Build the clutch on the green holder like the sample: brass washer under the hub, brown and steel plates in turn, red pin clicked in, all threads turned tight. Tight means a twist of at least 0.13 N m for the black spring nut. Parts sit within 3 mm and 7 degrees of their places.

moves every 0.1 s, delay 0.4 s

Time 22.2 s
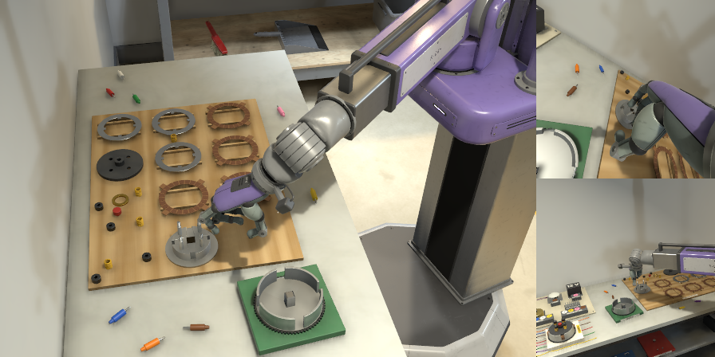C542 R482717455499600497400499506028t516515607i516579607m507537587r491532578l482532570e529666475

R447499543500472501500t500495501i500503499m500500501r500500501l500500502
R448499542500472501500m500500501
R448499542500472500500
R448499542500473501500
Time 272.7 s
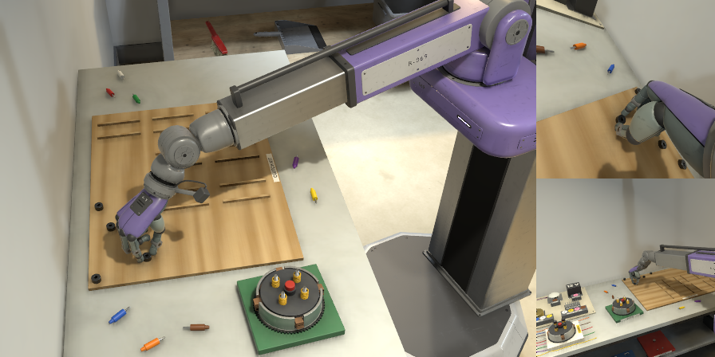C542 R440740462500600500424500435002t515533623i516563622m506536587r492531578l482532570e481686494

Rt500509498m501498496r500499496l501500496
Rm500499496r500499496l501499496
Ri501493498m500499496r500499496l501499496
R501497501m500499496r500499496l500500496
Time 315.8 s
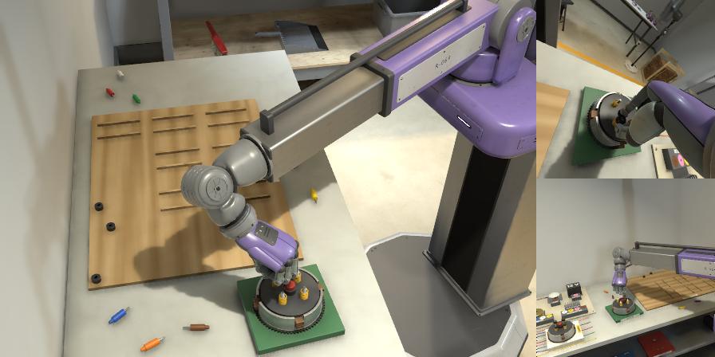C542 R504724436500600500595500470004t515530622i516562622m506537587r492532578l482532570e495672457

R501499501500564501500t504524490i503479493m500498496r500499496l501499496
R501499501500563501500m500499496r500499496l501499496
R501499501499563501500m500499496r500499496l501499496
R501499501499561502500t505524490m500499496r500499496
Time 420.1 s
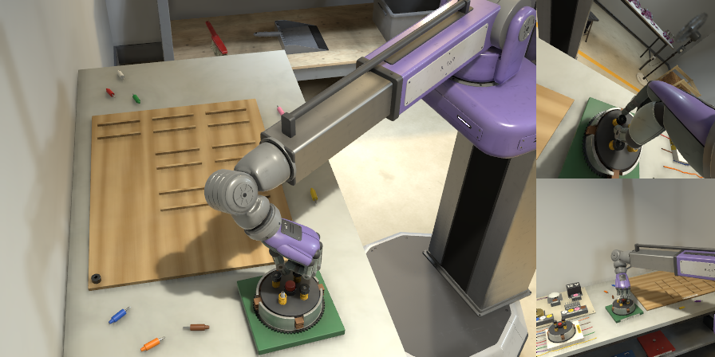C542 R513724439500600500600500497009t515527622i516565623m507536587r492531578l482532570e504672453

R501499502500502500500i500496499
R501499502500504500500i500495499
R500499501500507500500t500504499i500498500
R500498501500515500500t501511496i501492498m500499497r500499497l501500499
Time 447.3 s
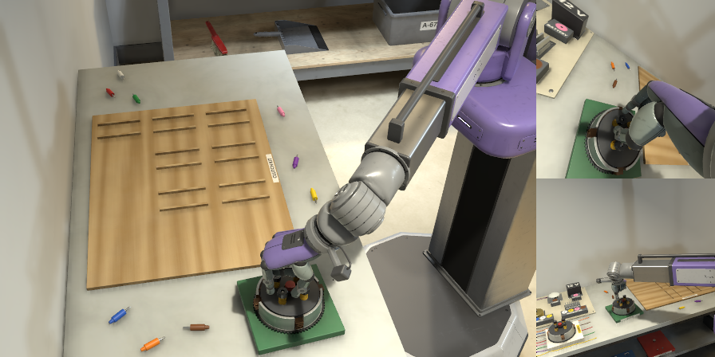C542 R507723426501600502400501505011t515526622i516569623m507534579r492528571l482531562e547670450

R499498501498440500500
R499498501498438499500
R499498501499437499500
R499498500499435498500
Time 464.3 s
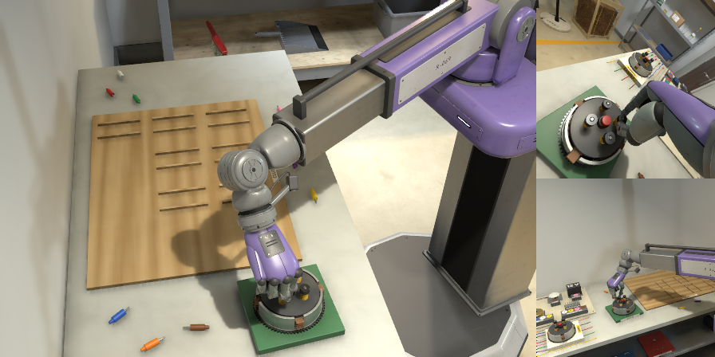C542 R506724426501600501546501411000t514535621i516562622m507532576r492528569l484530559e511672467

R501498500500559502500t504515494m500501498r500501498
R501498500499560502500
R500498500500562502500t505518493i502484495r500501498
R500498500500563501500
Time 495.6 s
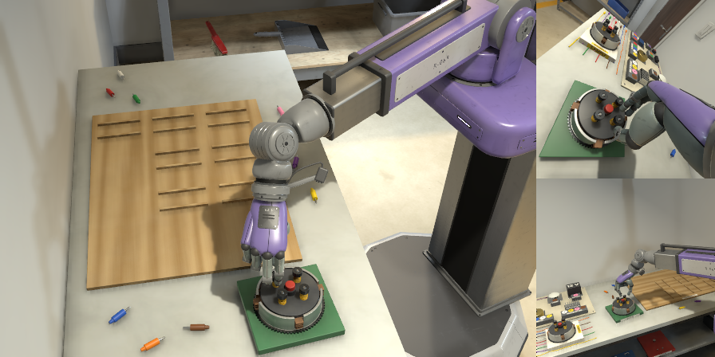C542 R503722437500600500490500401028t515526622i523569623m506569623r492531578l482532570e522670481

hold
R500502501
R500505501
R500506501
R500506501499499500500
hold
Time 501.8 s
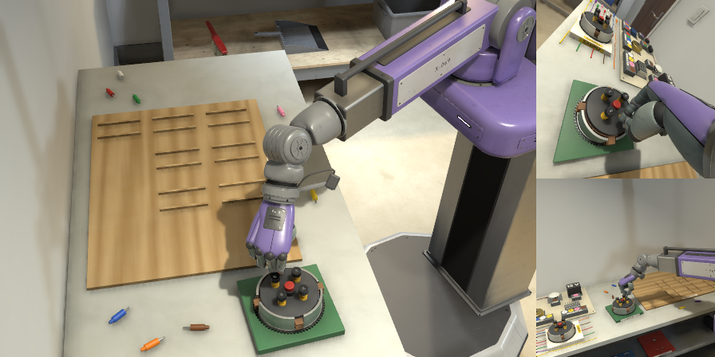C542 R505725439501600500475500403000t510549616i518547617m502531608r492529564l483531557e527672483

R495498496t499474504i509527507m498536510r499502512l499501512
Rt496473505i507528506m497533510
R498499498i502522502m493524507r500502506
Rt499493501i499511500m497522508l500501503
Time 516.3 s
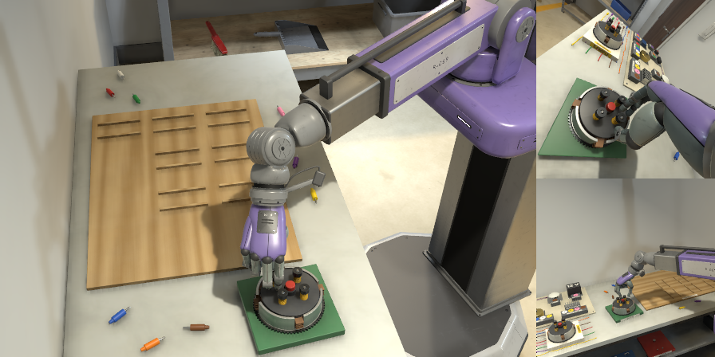C542 R503725437500600500492500400028t514526622i523569623m506569623r491531578l481532570e520672481

Rm500496500
Rt500504500m500496500
Rt500504500i500497500m500496500
Rm500496500
Rt500504500i500497500m500496500
Rt500504500i500497500m500496500
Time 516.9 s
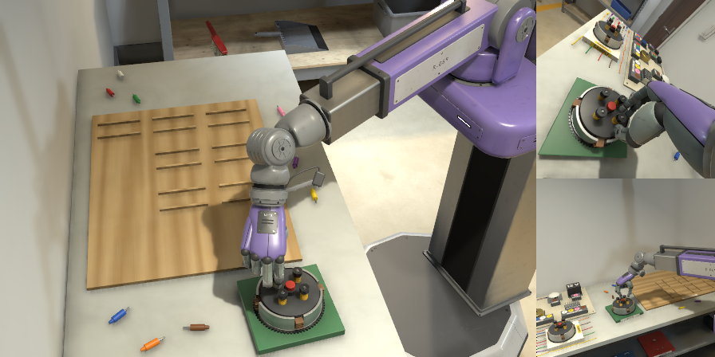C542 R503725437500600500492500400022t515529622i523567623m506565623r491531578l481532570e520672481

Ri500497500m500496500
Rt500501500i500496499m500496500
Rt500498500i500501500m500495500
Rm500495500
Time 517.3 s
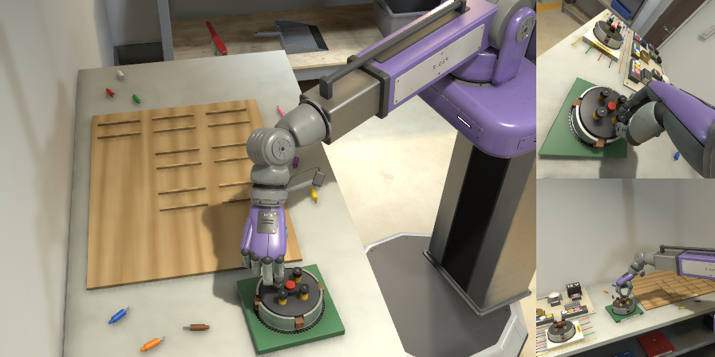C542 R503725437500600500492500400015t515533622i523564623m506561623r491531578l481532570e520672481

Rt500499500m500495500
Rt501509497i500497499m499496498r500500499
Rt503525489i499488497m499489493r500499496l501500498
Rt505537479i497480493m498482488l502499496
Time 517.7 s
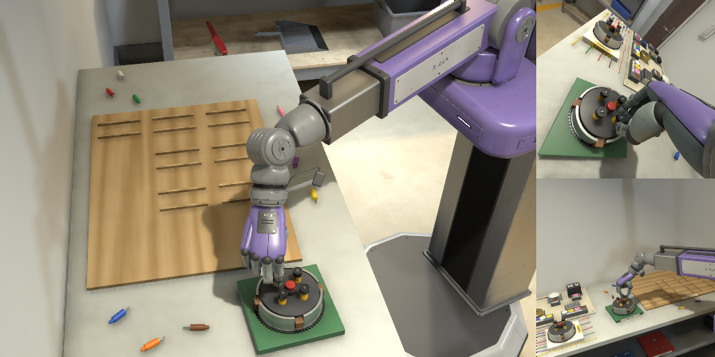C542 R503725436500600500492500400011t515533622i523563623m507556623r491531578l481532570e520672481

Rt504529485i497483495m499488493r501499496
Rt506530483i497479493m499492495r501499496l502500496
Rt507532480i497476492m499492495r500499496l502500496
R501499500500501500500t508536476i496474490m499490493r500499496l501500496
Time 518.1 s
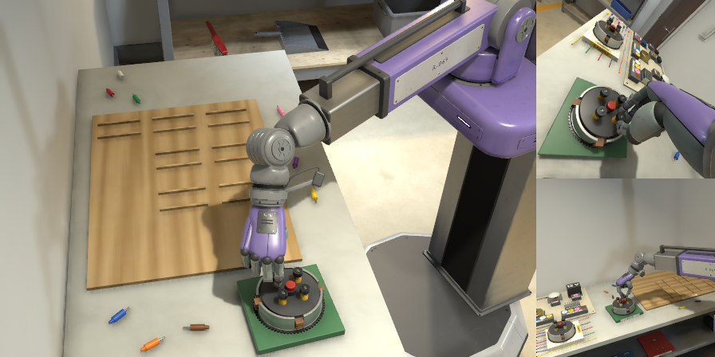C542 R503725437500600500492500400003t515538620i524563623m506549620r491531577l482532569e520672481

R501499500500502500500r500499496l501499496
R501499500500503500500t508537475i494473489m499489493r500499496l500499496
R500499500500505500500t509537476i497471489r500499496
R500499500500506500500r500499496l500500498
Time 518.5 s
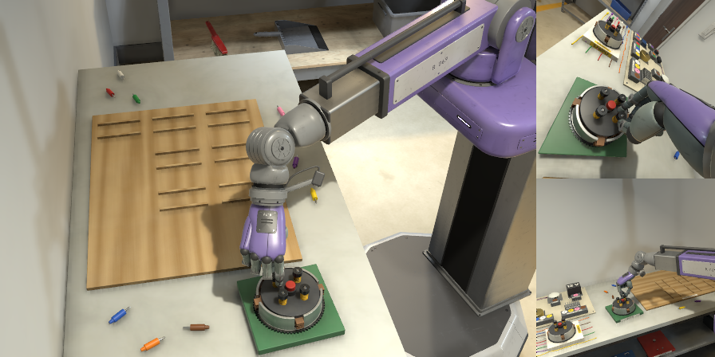C542 R503725437500600500492500400000t514540620i526562623m505543617r492530572l484531563e520672481

R501499500500507500500i495470488m499490493r500500496
R501499500500509500500
R501499500500510501500t508537476m499490493r500500497l501501499
R501499500500510501500
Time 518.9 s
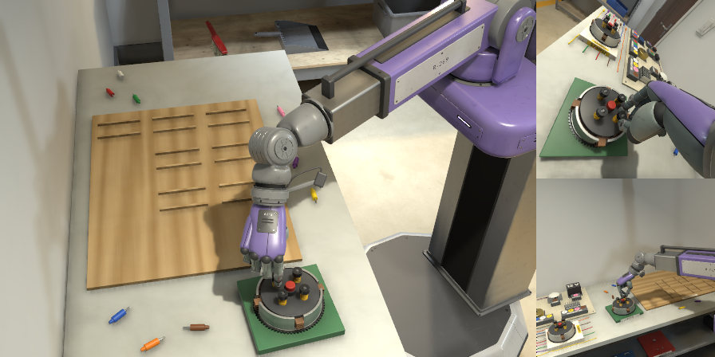C542 R503725437500600500487500401000t514541620i525563623m505542617r492528568l483530559e521672481

R501499500500511500500
R501499500500512500500
R501499500500513500500
R501499500500514500500
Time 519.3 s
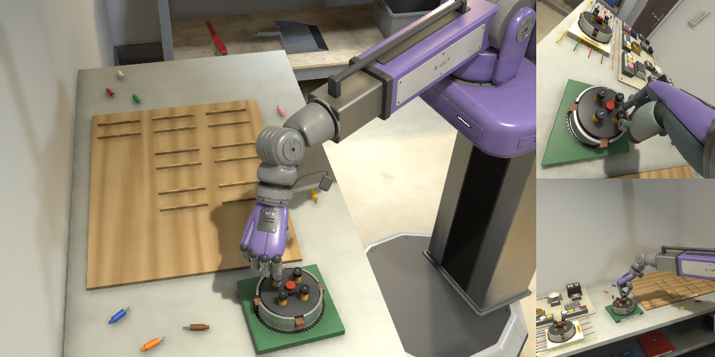C542 R503725437500600500476500403000t515541620i525563623m505541617r492528565l483531557e524672481

R501499499500515500500
R501499499500513500500
R501499500500509501500t509537476i493469488r499501498l500500501
R501499500500507501500
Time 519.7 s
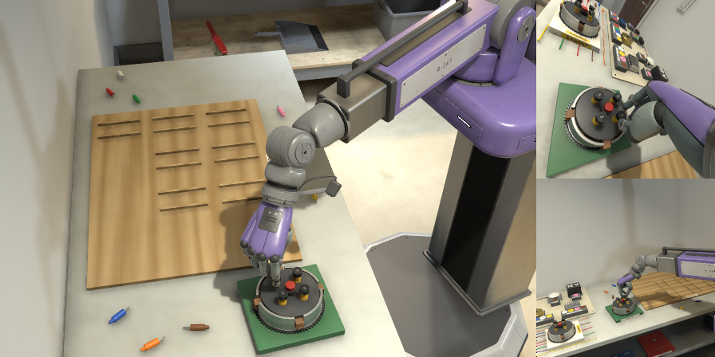C542 R503725437500600500461500408000t515541620i525563623m505541617r492528565l484531556e528672481

R501499499500506500500
R500499499499506500500t510538475
R500500500499507500500
R501500500500510500500
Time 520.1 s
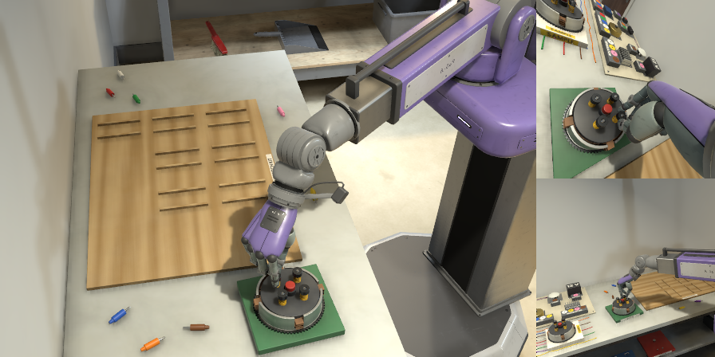C542 R503725437500600500448500415000t515540620i526562623m505541617r492528564l483531556e532672480

R501499500500514500500
R501499499500517500500
R501499499500518500500
R501499500500517500500
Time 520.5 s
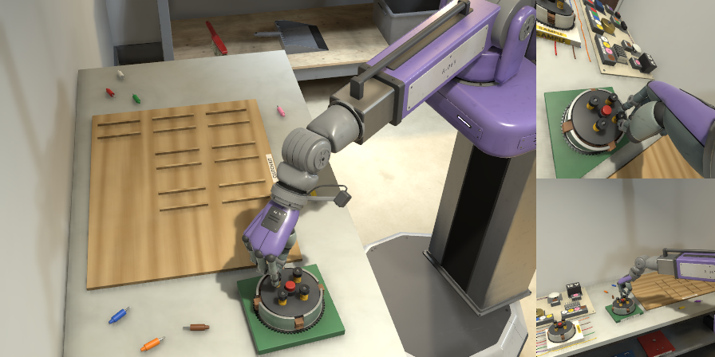C542 R503725437500600500441500420000t515540621i526562623m505541617r492529564l483531556e534672480

R501499500500517501500t511538474i493470487
R500499500500517501500
R500499499500518500500
R500499499500518500500
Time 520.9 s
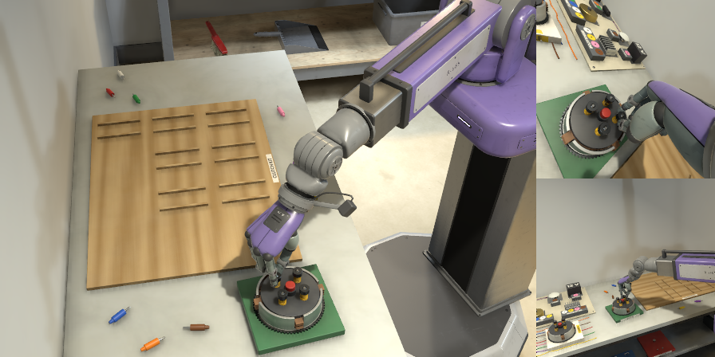C542 R504725437500600500425500434000t515540621i526562623m505541617r492529564l483531556e538672477

R500499501500494500500
hold
Rt510536476
hold
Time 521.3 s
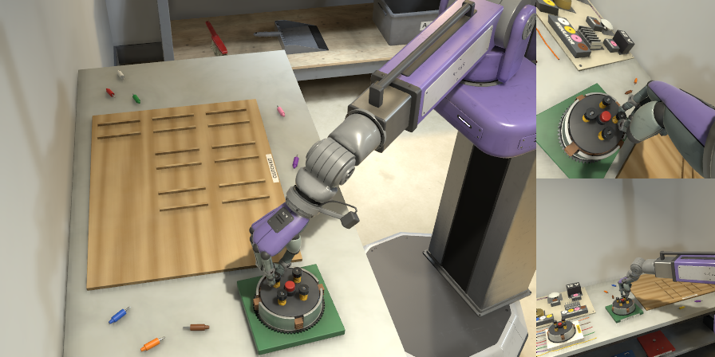C542 R504725437500600500412500452000t514540621i525563623m505541617r492529564l483531556e542672474

hold
R501499500500500500500
hold
Rt509534478i497467487
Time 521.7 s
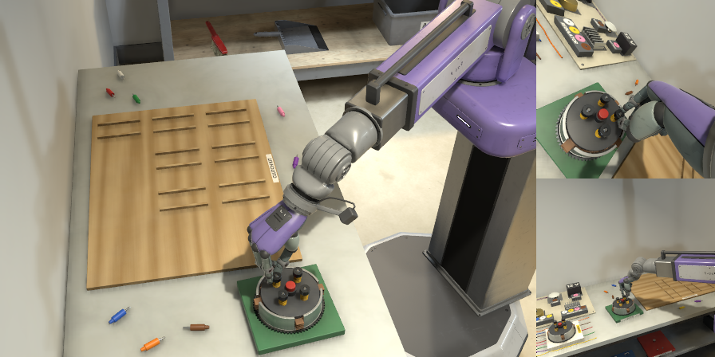C542 R503725438500600501416500445000t516543620i522563623m505538615r492529564l483531556e541672475

R501499499
Rt507530481i497470488m499496497
R504500497t503502498i500494498m500503502r500500502l500500502
R506499496t500485506i501509502m501515508r500501505
Rt499481506i502512502m502521508r500501506l500500509
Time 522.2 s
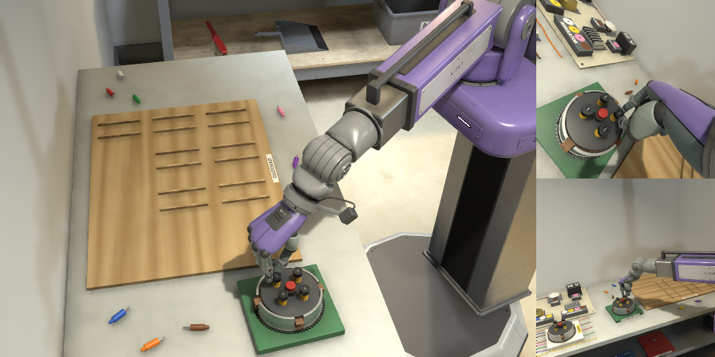C542 R503725439500600501416500446000t516544620i522564623m505536613r492529564l483531556e541672475

Rt499481505i502511502m501520507
Rt500479506i501507501m500519507r500501503
Rt500475507i500506501m500522509r500501503l500501505
Rt500472507i500508500m499525509r500501503l500501505
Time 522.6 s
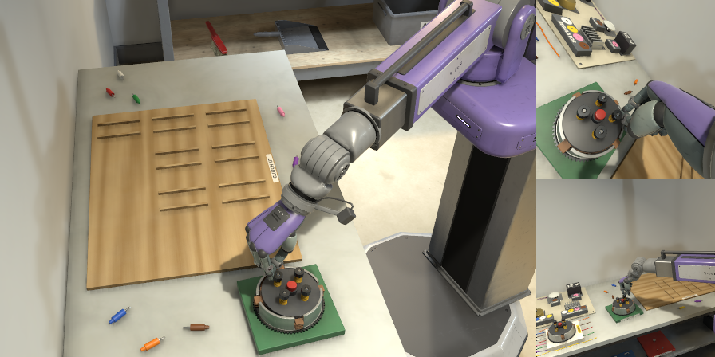C542 R502725439500600501416500446000t516554615i522558622m504536613r492529566l483531558e541672475

Rt500471508m499525509r499501503l500501505
Rt500470509i500503500m498524509r499500503l500501502
Rt500465510i500499499l500501502
Rt503464510i500498499m500505501r500500501
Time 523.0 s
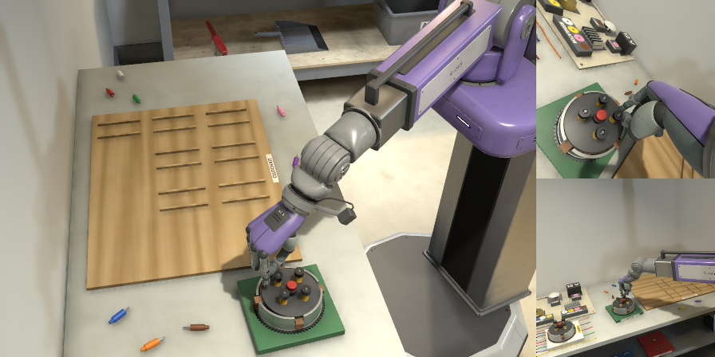C542 R503725438500600501416500446000t515554613i524570624m505545614r492531573l482531565e541672475

Rt502488502i500497499m501501500
Rt500501501
R500499501t501507500i500497500m501500500
Rt501508500i500497500m501500500
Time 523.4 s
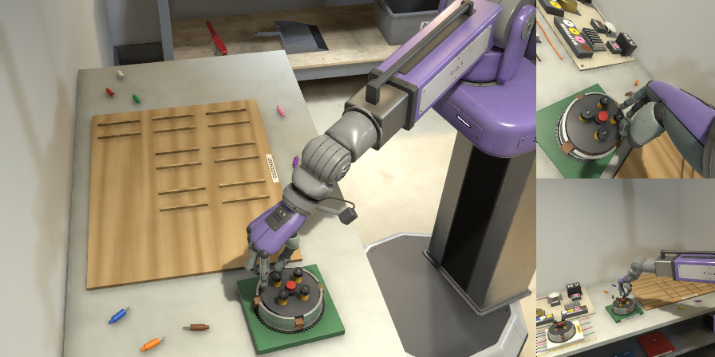C542 R504725437500600501416500445026t514531619i524575624m503568622r491531577l482532569e541672474

Rt500505500
Rt500502500m501500500
hold
R500493501499497500500
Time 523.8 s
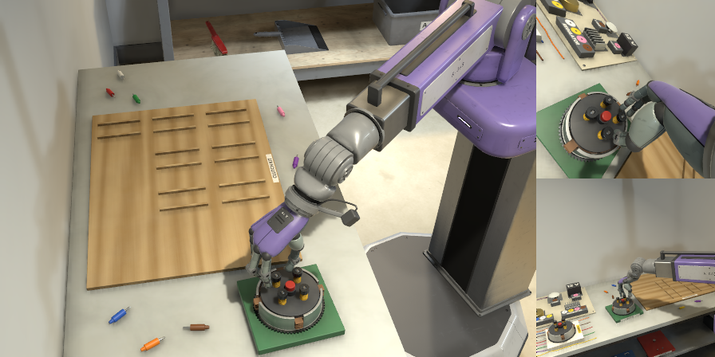C542 R504725437500600501416500445034t515521622i524572623m504569622r491531578l482532570e542672474

R500485501499493500500
R506484497500482500500
R515488491500469500500
R522494486500458500500
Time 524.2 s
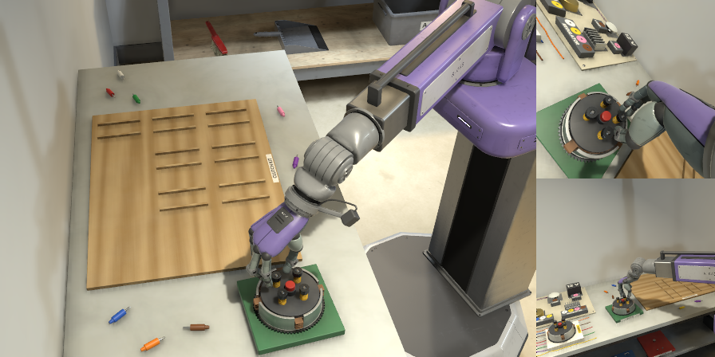C542 R504725437500600501416500445029t515526622i524569623m506569622r491531578l482532570e541672474

R525497484499452499500
R522502485499456499500
R517506489499466499500
R510507494499480499500
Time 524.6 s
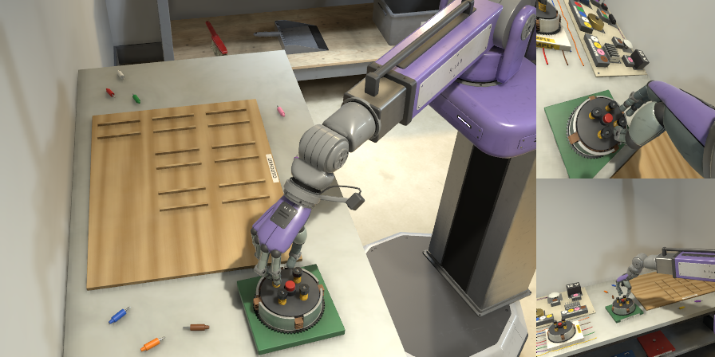C542 R507720435499600501436500423029t515526622i524569623m506569622r491531578l482532570e540668477

R505504498499491499500
hold
R501500502500499499500
hold
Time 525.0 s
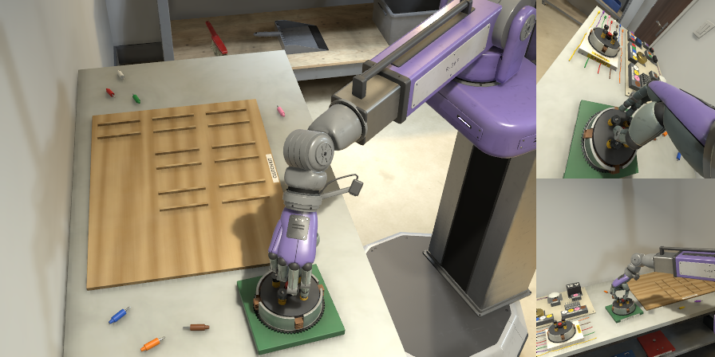C542 R515721429499600500484500401029t515526622i524569623m506569622r491531578l482532570e534669476

R500499501
hold
hold
hold
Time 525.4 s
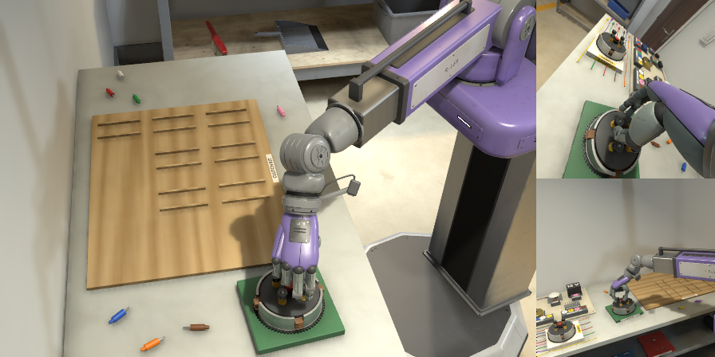C542 R516722429500600500488500401029t515526622i524569623m506569622r491531578l482532570e533670475

R499501502
R499503503
R499504503
R499504503
R499504502500500501500
R499504502
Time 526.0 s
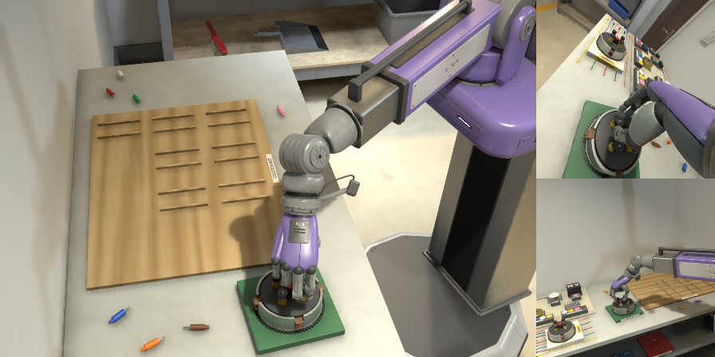C542 R516723429501600500488500401029t515526622i524569623m506569622r491531578l482532570e533670475

hold
Rt499500500
hold
hold
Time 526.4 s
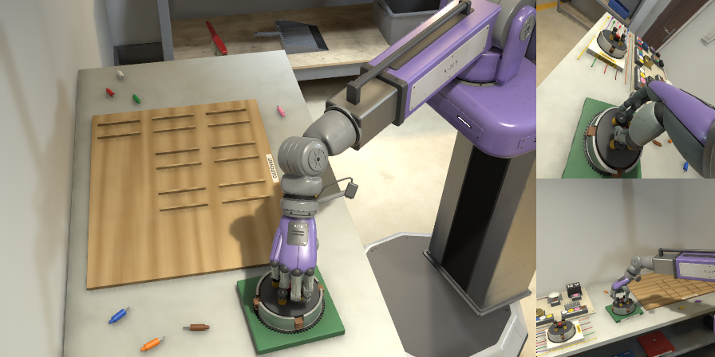C542 R515724429500600500488500401029t515526622i524569623m506569622r491531578l482532570e532672475

Rt499502500i500497500m501498500
Rt499504500i500496500m501496500
Ri500496500
Rt500504500i500495500m500496500
Rt500504501i500496500m500496501
Rt500504500i500495499m500496500
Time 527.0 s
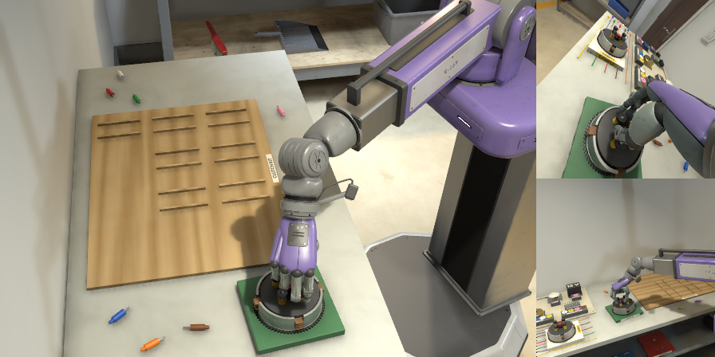C542 R515725429500600500488500401026t516528622i524568623m506568622r491531578l482532570e532672475

Rt500504500i500495499m500496500
Rt500505500i500501500m500495500
Rt500500499m500495500
Rt500499499m500495500
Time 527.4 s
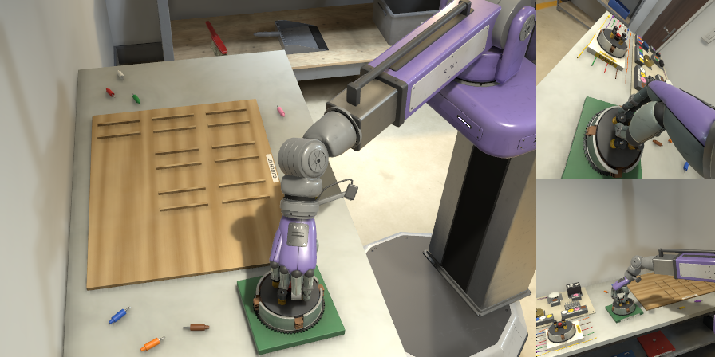C542 R515725429500600500488500401017t515532622i524563623m507564623r491531578l482532570e532672475

Rt500502499i500501500m500499500
Rt501516495i499494499m499494497r500499498l501500499
R500499502t503524490i498489497m499490494r500499496l502499496
Rt503522491
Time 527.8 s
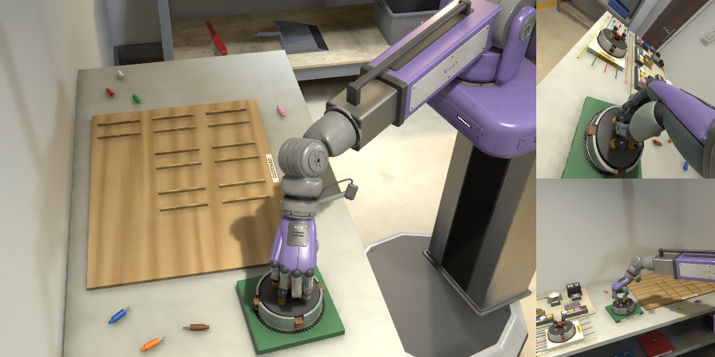C542 R515725429500600500488500401012t515534622i524563623m507558623r491531578l482532570e532672476

Rt503524488i498487496m499493496r500499496l502499496
Rt504528486i497483495r500499496l501500496
R500498500500501500500t505531482i497481493m500494497r500499496l501500496
R500498500500502500500t506534479i496477492m500495498r500499496l501500496
R500499499500503500500t507537475i496475490m500494497r500499496l501500496
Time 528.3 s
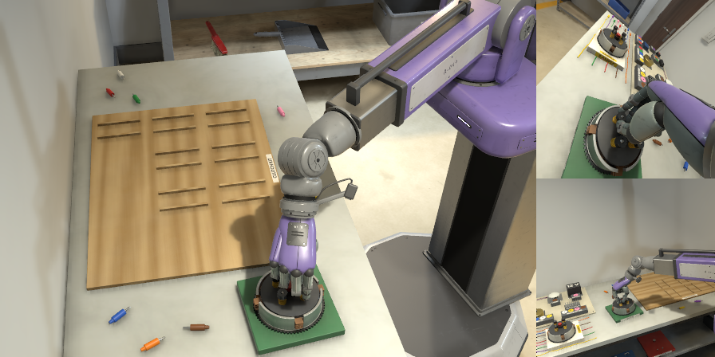C542 R515725430500600500488500401004t515538621i524563623m506551619r491531575l483531566e532672476

R501499499500504500500t507538474i496473490r500499496
R501499499499505500500t507539473i496470488m500497499r500499496l500500497
R501498499499506500500i498469488m499499501r500500496
R501499499500508500500t507538475i497471489m499492495r500500496
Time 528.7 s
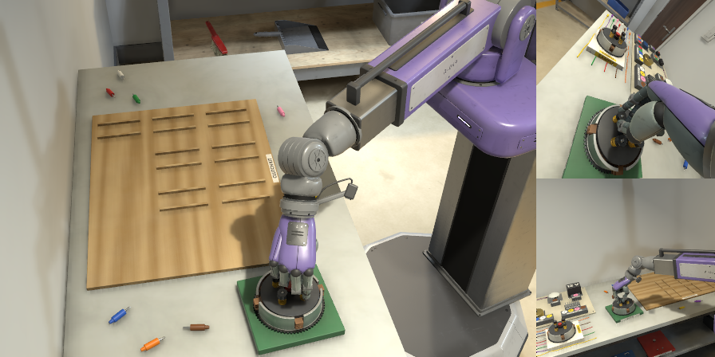C542 R515725430500600500487500401001t515539621i524563623m506547618r492529571l483531561e532672476

R501499500500509500500t508539474i495470488m498489493
R501498500500510500500
R500498500500510500500
R500498500500511500500
